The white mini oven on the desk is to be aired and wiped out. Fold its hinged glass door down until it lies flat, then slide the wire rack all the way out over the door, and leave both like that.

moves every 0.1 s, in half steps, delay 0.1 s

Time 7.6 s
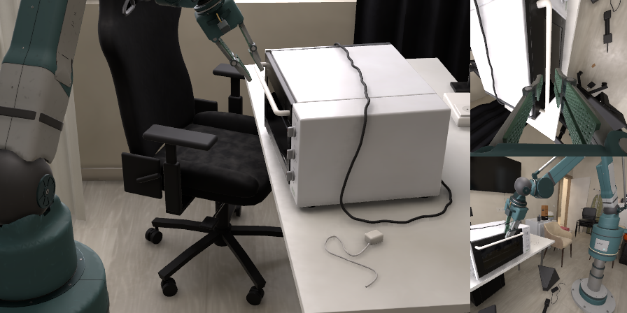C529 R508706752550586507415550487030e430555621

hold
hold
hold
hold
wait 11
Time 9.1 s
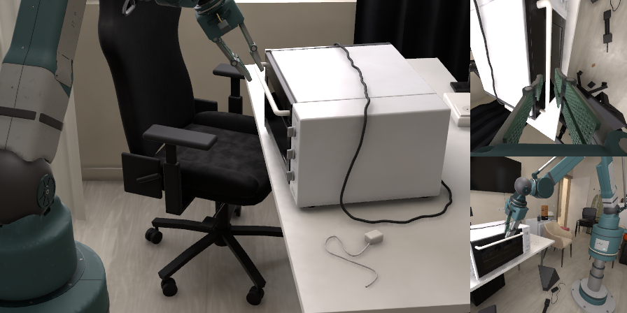C529 R508706752550586508414550487030e430555621

hold
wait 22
R511522501
R520542504
R525548504
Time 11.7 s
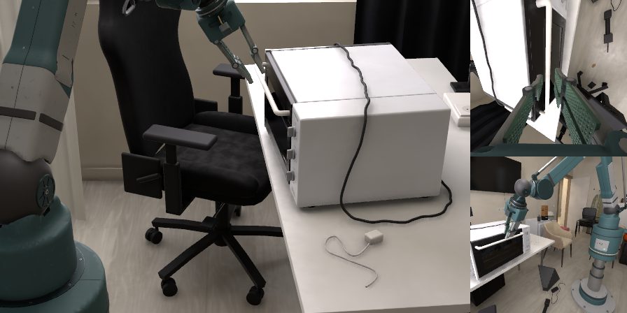C529 R510711752550586508415550487030e432557623

R522542501
R520534502
R516528503
R511520502
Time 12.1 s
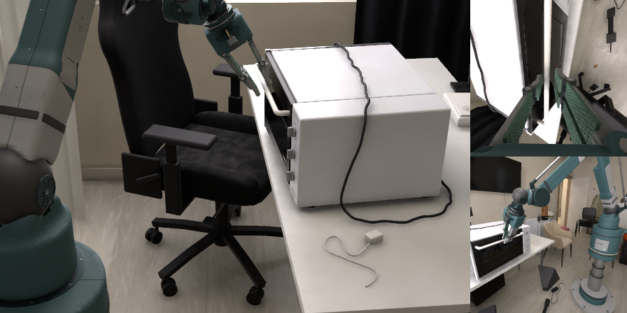C529 R514719753550586508415550487030e434561627

R507516502
R496510499
R482506498499500498500
R467508496501500496500
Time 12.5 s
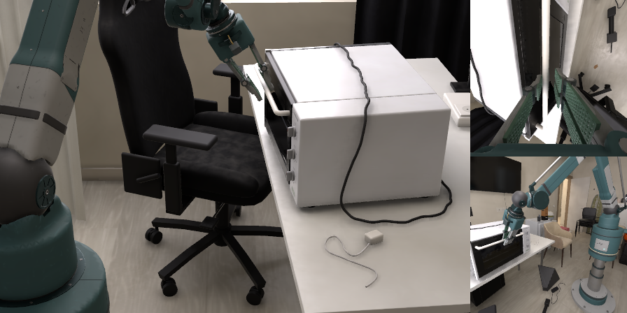C529 R514722752550586507415551487030e435563629

R451514493502500493500
R438524492501500491500
R432532492501500489500
R432540492502500487500
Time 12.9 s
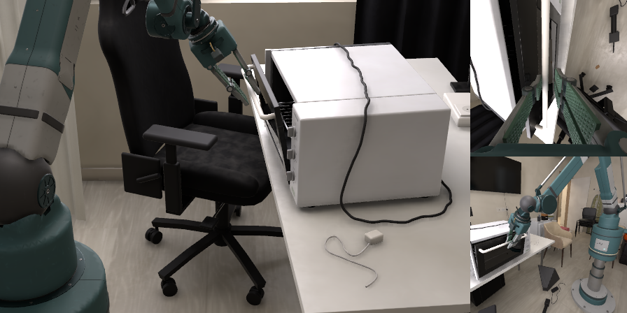C529 R501726751557582509419557488030e428563631

R429546490501502485500
R432552492501502485500
R436554492500502487500
R438552492499502490500
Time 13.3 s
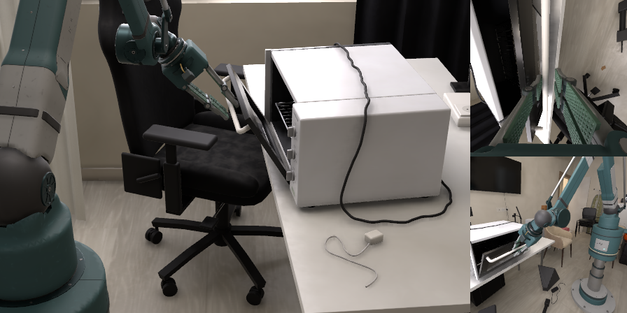C529 R487737749567574511427567490030e420569639

R436550492499500492500
R436552492499500496500
R438560492497502499500
R447570493
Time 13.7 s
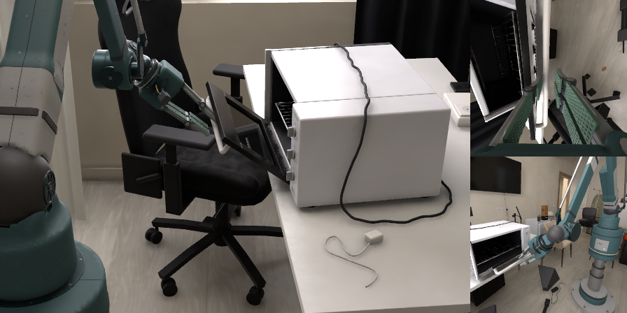C529 R473749747571570511431572490029e412577648

R456580494
R469582496
R476578498
R485570499
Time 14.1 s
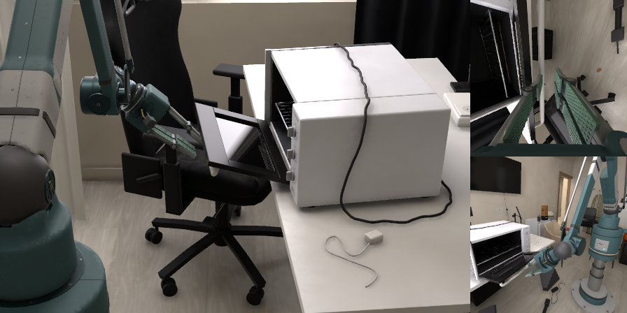C529 R465767745571569511431572490029e408589657

R491562499
R497552499
R500540500
R502532499
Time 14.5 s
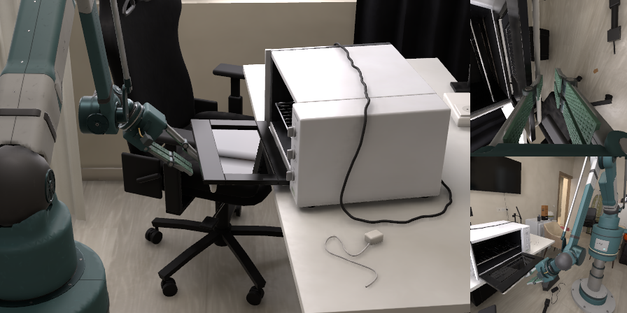C529 R463778745571570511431572490029e407597662

R503524501
R503514501
hold
hold
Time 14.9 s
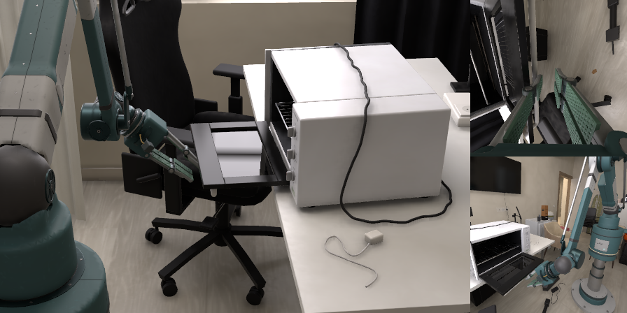C529 R463782745571570510431571490030e407601665

R502500499501500502500
hold
hold
hold
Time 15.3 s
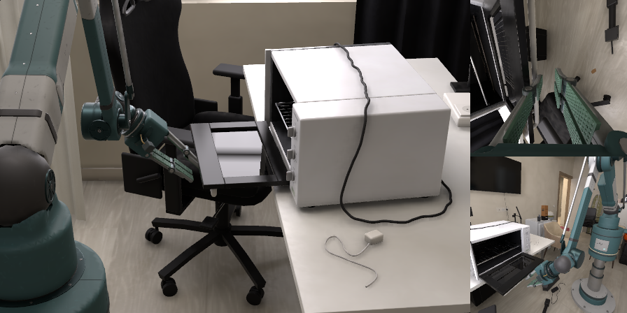C529 R464782745570571510430571490030e408601664

R500498500
hold
hold
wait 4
R476476498
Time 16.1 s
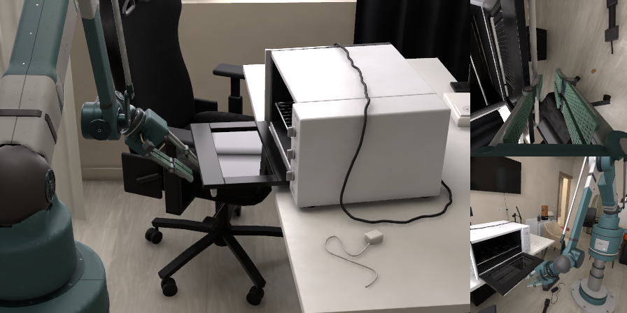C529 R464782745570571510430571490030e408600664

R456448494
R459424493501500496500
R480412498500500494500
R504406501501500491500
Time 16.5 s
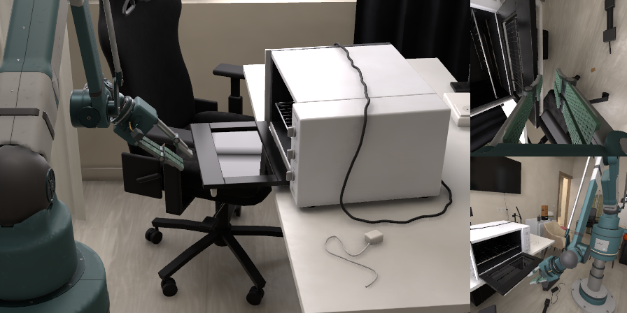C529 R456767744571569510431572490030e402589657

R533410504503500490500
R563434510501500491500
R584458511501500491500
R598476515
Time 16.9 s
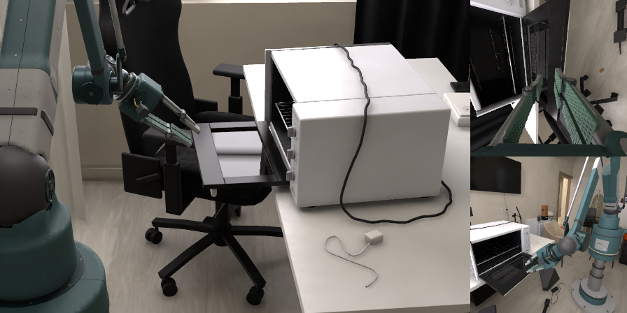C529 R468752746574566510435575491030e408580651

R602482514502498493500
R604488515502498493500
R602490514502498493500
R602488514
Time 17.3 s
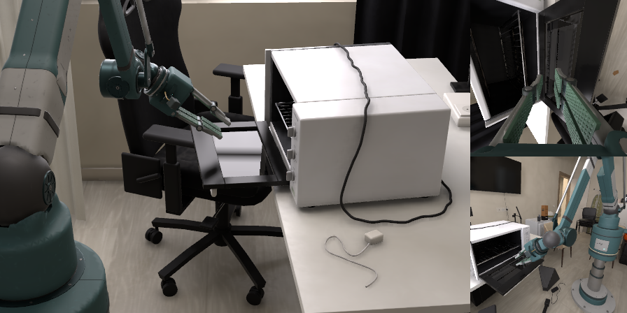C529 R490748749576564510437577491030e419581650

R602488514502498495500
R604488513502500493500
R602490514502498493500
R600502514502498495500
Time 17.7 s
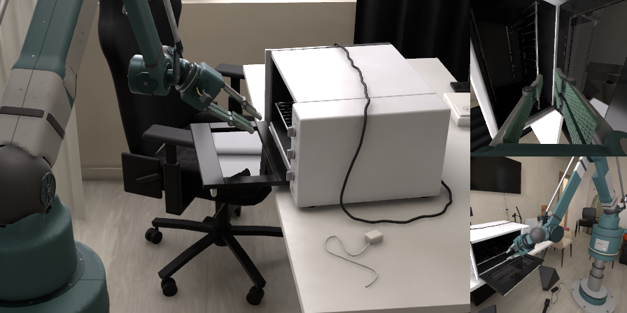C529 R510746752578562510439578491030e428582650

R595518512
R578532511
R561534506
R544530506
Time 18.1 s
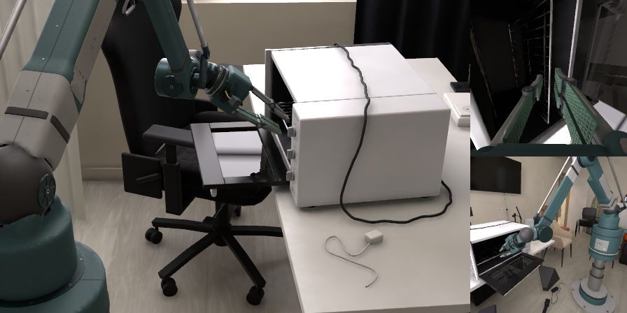C529 R528750755578561511439579491030e438588651

R531522504
R514512504
R504504501
hold
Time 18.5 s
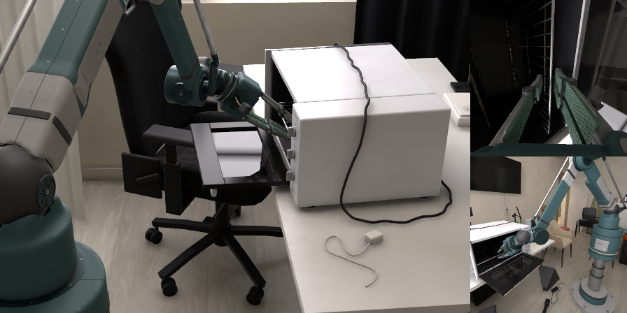C529 R534754756579561511440579491030e443593654

hold
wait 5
R500500500499500498470
hold
hold
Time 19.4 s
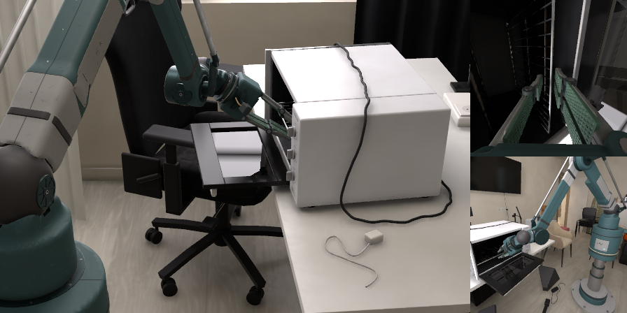C529 R534754755579560512441580491030e442593654

hold
hold
hold
hold
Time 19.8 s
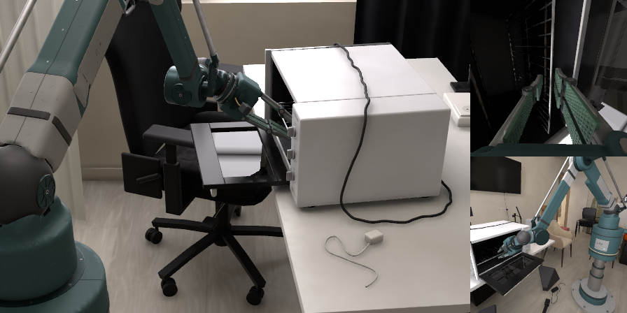C529 R534754755579560511441580491019e442593654

hold
R493502498
R476502498499500504500
R458502493
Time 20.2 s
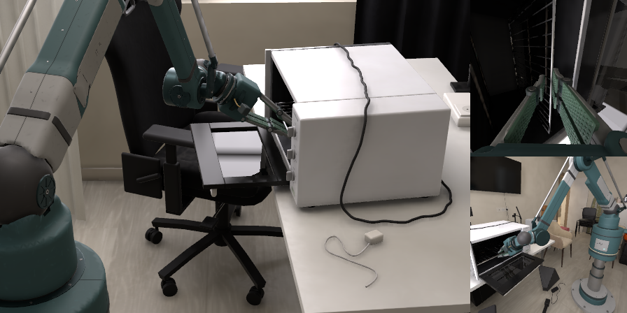C529 R533754755580558512442581491017e442594654

R442502492
R435502490
R432502492
R432502492
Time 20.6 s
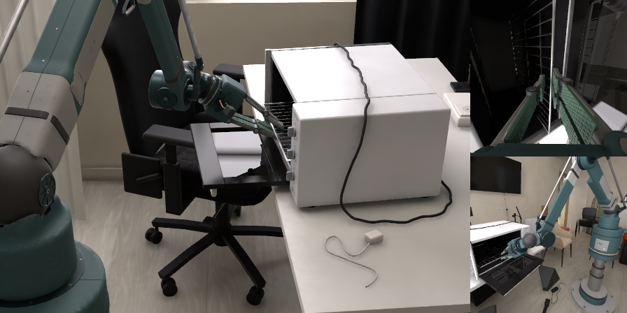C529 R522754754581557512443582492017e436592655

R434502491
R432502492
R432502492
R434502491
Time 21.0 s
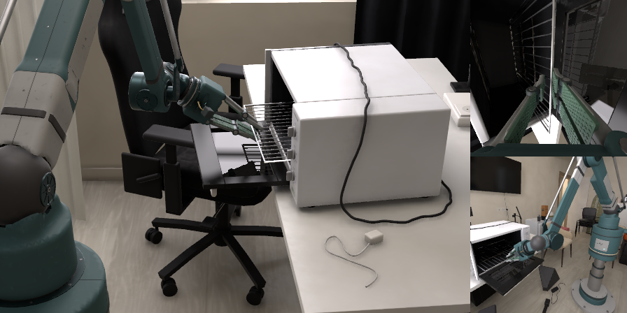C529 R505754751581557512443582492016e425589655

R438502492
R445502494
R456502496
R467502496
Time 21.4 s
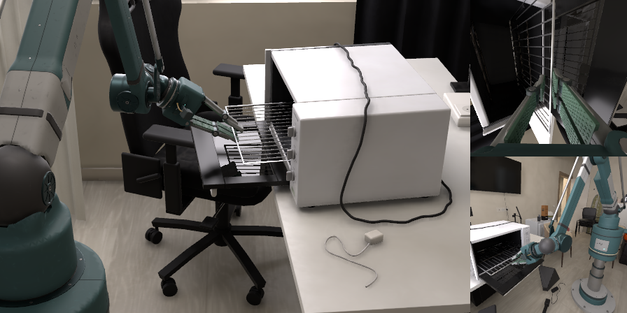C529 R494754750581557511443582492016e420588656

R474502498
R482502498
R489502499
hold
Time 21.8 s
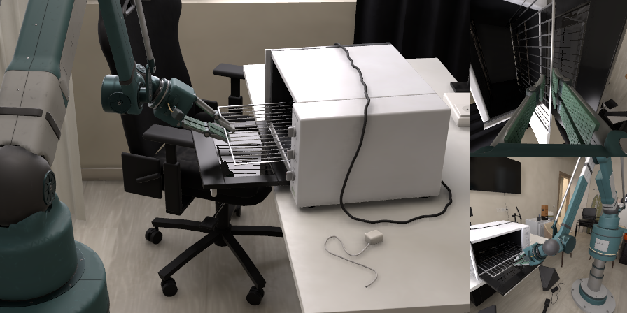C529 R489754749581557512443582492016e417588656

hold
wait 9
R489502499498500507540
R489502499498500507540
R489502499499500509540
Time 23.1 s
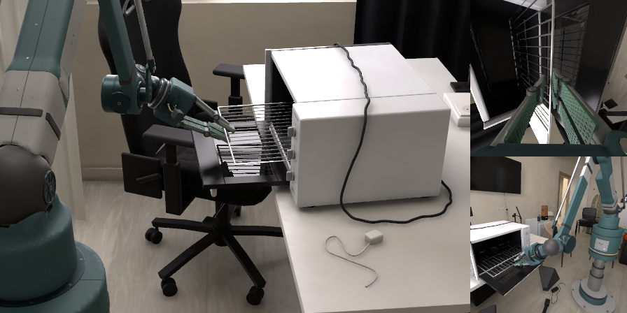C529 R488754749581558512443582492020e417588656

R494500500500500506540
hold
hold
hold
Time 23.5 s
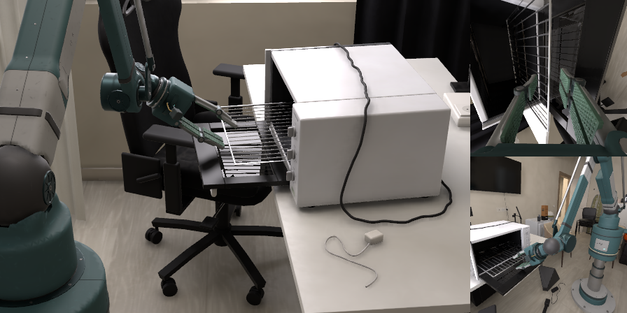C529 R488754749579560512441580492060e417587655

hold
R494494500
R472478497
R453458493499500503500
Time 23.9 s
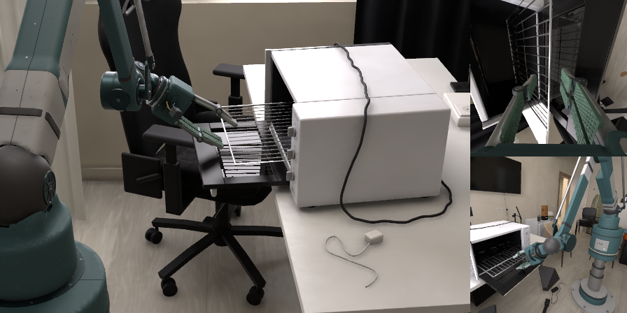C529 R485752749579560512441580492060e415585654

R453436493499500509500
R466422495499500515500
R478412497497500522500
R489408498496500525500
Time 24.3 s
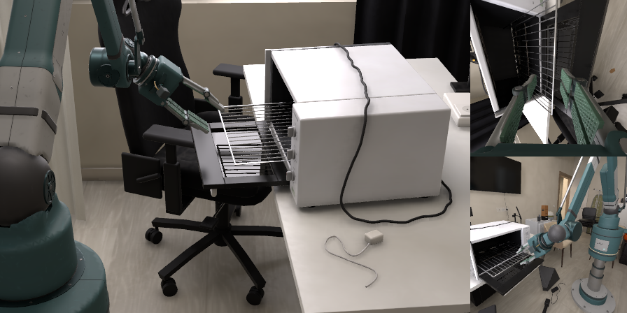C529 R477738747574567511434574491060e412574645

R495410498498500524500
R496418499499498522500
R497432499500498517500
R497450499500498513500
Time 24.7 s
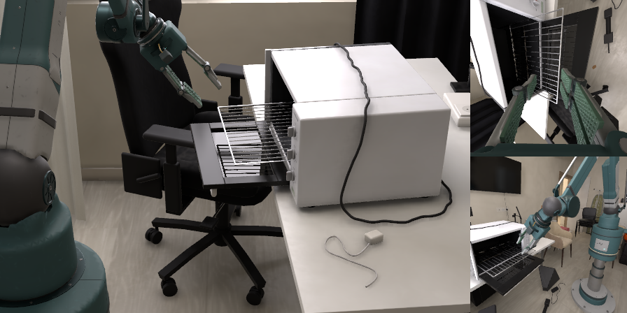C529 R475719747560579508421561489060e414558628

R500476500
R502494499501500502500
hold
hold
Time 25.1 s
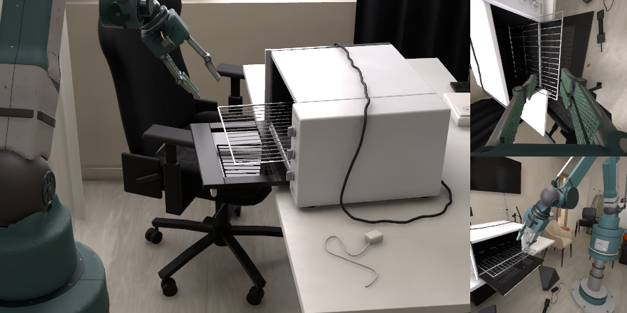C529 R475715747556582508419557488060e415553622

hold
hold
hold
hold
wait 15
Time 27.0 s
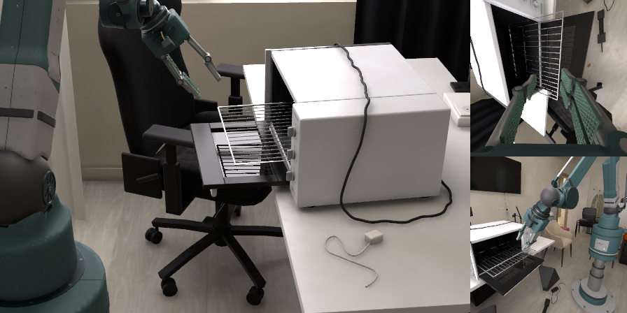C529 R475715747556582508419557488060e415553622

hold
hold
hold
hold
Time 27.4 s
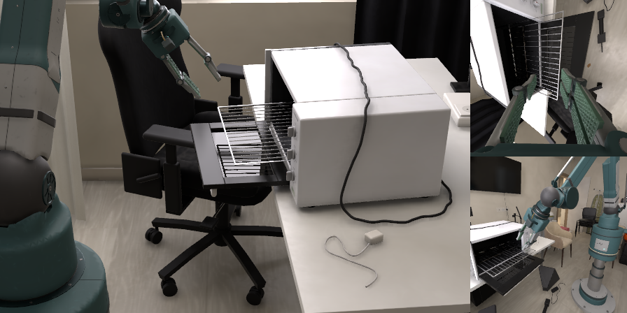C529 R475715747556582508419557488060e415553622

hold
hold
hold
hold
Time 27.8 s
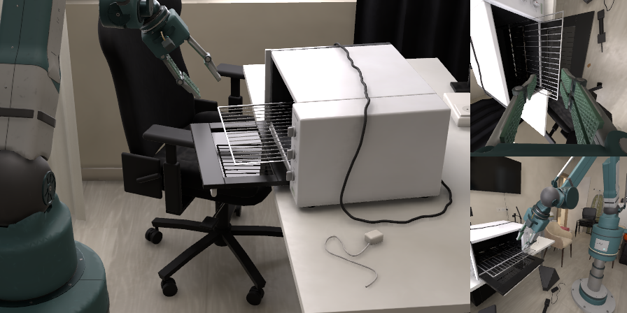C529 R475715747556582508419557488060e415553622

done
